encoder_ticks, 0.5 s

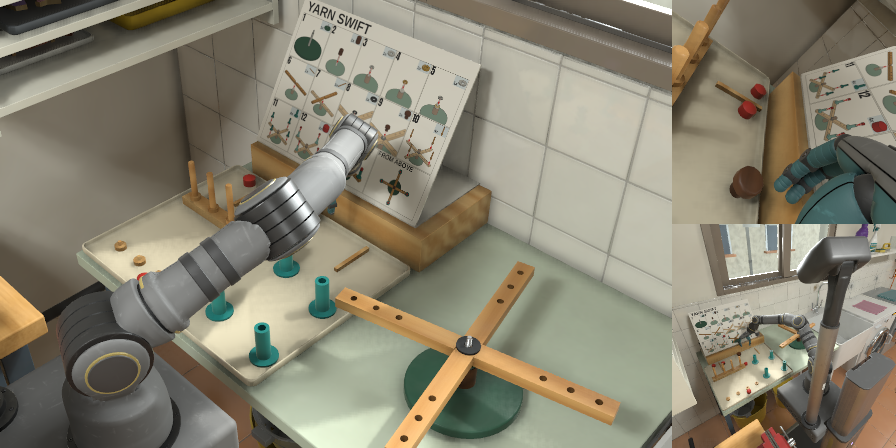R joints 23 63 57 66 -24 46 -46, 607 163 96, -1 0 -100, 46 89 0, 45, tips 13 10 105, 17 68 105, 3 69 105. Torso joints 579. Base. Camera -265 -717 991, 57 56 -61, 70 -72 0
2308,2762,2697,2802,1780,2573,1521,45,13,10,105,17,68,105,3,69,105,579,0,0,2048

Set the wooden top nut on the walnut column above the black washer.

2155,2883,2695,2576,1767,2669,1428,46,13,11,105,17,68,105,3,69,105,579,0,0,2048
